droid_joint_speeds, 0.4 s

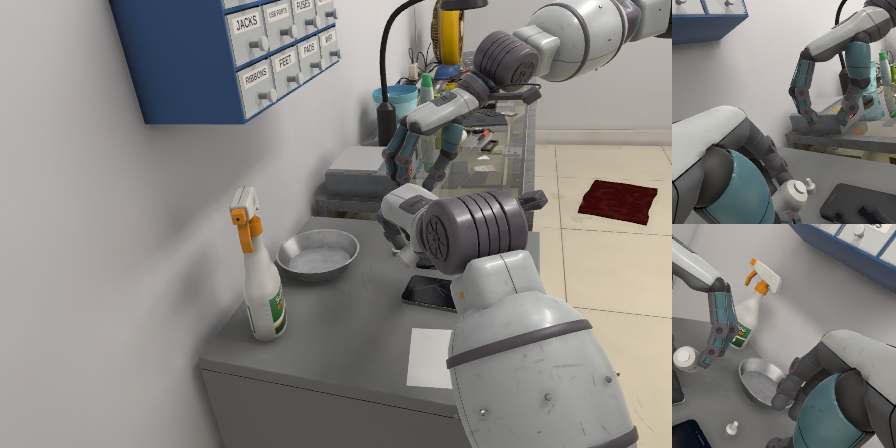R joints -46 104 79 125 68 -33 26, 702 -240 101, 26 18 -95, 78 54 31, 29, tips 22 34 153, 34 83 155, 9 83 154. L joints 68 23 -33 124 43 -67 23, 672 -82 62, 13 -49 -86, -74 53 -41, 24, tips 22 -36 153, 30 -81 155, 6 -80 154. Torso joints 270. Camera 529 572 468, 34 -81 -47, -94 -33 -11

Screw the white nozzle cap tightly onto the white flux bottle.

[0.01, 0.09, -0.02, -0.03, 0.02, -0.09, 0.03, 0.76, 0.000, 0.000, 0.000, 0.000, 0.000, 0.000, 0.000, 0.000, 0.000, -0.28, -0.17, 0.17, 0.11, -0.31, 0.00, 0.54, 0.92, 0.000, 0.000, 0.000, 0.000, 0.000, 0.000, 0.000, 0.000, 0.000, 0.000]
